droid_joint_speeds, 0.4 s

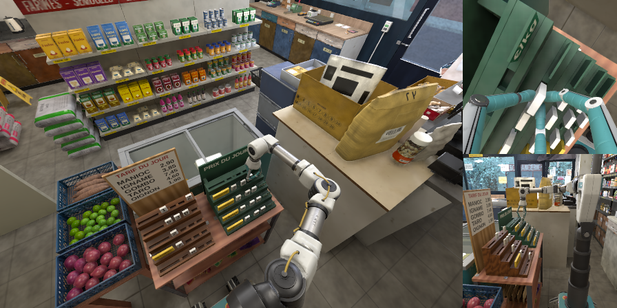R joints 71 70 -73 78 -97 84 7, 547 -483 203, 7 1 -100, -100 0 -7, 9, tips 0 -13 200, 7 6 200, -8 6 201. Torso joints 464. Base. Camera 45 -52 1186, 56 -33 -76, -51 -86 0

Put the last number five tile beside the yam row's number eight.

[-0.02, 0.01, -0.04, -0.03, 0.06, -0.08, -0.06, 1.00, 0.000, 0.000, 0.000, 0.000, 0.000, 0.000, 0.000, 0.000, 0.000, 0.002, 0.000, 0.000, 0.000]
